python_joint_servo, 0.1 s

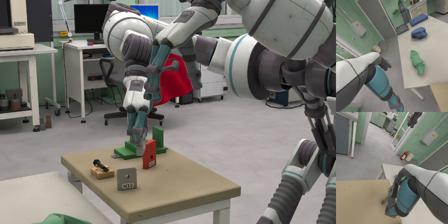R joints -24 132 65 112 89 -49 32, 747 -111 130, 1 0 -100, 83 56 0, 25, tips 24 27 134, 24 91 138, 8 55 80. L joints 133 32 -64 87 65 -98 48, 860 109 319, 0 0 -100, -100 0 0, 119, tips 22 14 152, 30 -130 154, 6 -130 154. Torso joints 287. Camera 1656 807 524, -72 -65 -24, -67 74 0
right.servo_j([-0.414, 2.297, 1.139, 1.956, 1.546, -0.851, 0.561])
right.gripper.move(0.025)
right.move_thumb(0.024, 0.027, 0.134)
right.move_index(0.024, 0.091, 0.138)
right.move_middle(0.008, 0.055, 0.080)
left.servo_j([2.326, 0.553, -1.112, 1.523, 1.127, -1.704, 0.838])
left.gripper.move(0.119)
left.move_thumb(0.022, 0.014, 0.152)
left.move_index(0.030, -0.130, 0.154)
left.move_middle(0.006, -0.130, 0.154)
torso.move(0.287)

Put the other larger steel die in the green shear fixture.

right.servo_j([-0.411, 2.172, 1.166, 2.026, 1.642, -0.870, 0.357])
right.gripper.move(0.011)
right.move_thumb(0.026, 0.047, 0.127)
right.move_index(0.027, 0.071, 0.132)
right.move_middle(0.008, 0.056, 0.079)
left.servo_j([2.328, 0.553, -1.112, 1.522, 1.127, -1.705, 0.838])
